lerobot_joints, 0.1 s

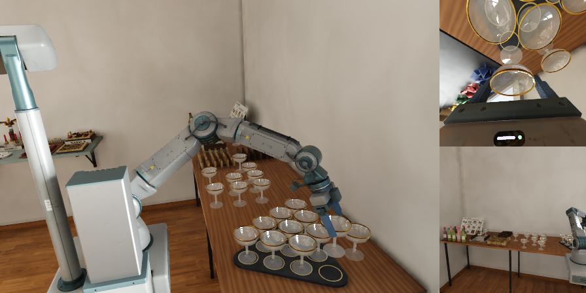R joints 76 52 -53 75 39 49 6, -158 -658 198, -28 -30 -91, 71 -70 1, 88. Torso joints 510. Base. Camera -855 -195 729, 94 -15 -31, -18 -98 -6
{"j1.pos": 76.1, "j2.pos": 51.7, "j3.pos": -52.8, "j4.pos": 74.6, "j5.pos": 38.7, "j6.pos": 48.5, "j7.pos": 6.4, "grip.pos": 80, "t1.pos": 509.7, "forward.pos": 0.0, "left.pos": 0.0, "turn_left.pos": 0.0}

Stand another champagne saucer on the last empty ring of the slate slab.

{"j1.pos": 76.3, "j2.pos": 53.5, "j3.pos": -51.1, "j4.pos": 77.4, "j5.pos": 39.9, "j6.pos": 44.0, "j7.pos": 5.7, "grip.pos": 73, "t1.pos": 509.8, "forward.pos": -0.1, "left.pos": 0.0, "turn_left.pos": 0.0}
